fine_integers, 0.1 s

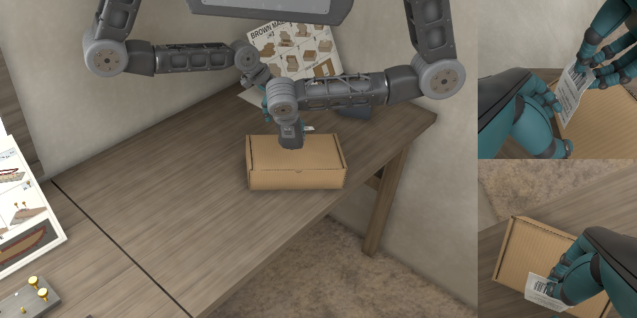R 97 -93 182, 88 -12 -47, -48 -11 -87, 0, tips 16 39 124, 22 49 125, 5 49 125, -12 47 122. L 161 -27 172, 1 1 -100, -22 98 0, 42, tips 15 -19 124, 21 -75 125, 4 -75 125, -12 -76 122. Base. Camera -967 -103 966, 75 13 -65, 17 -98 1
9692,-9319,18193,-16398,15684,-11068,0,1587,3854,12407,2193,4892,12519,511,4941,12466,-1249,4670,12180,16096,-2746,17210,-3502,31151,72,4173,1486,-1863,12388,2089,-7530,12506,356,-7542,12483,-1232,-7572,12183,0,0,0

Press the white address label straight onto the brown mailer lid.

9760,-9317,17996,-16405,15674,-11055,0,1694,5198,11949,1959,3830,12034,511,4341,12066,-1249,4664,12180,16145,-3042,17110,-3434,31160,68,4209,1498,-1829,12393,2085,-7536,12503,352,-7548,12479,-1235,-7552,12180,-11,0,2
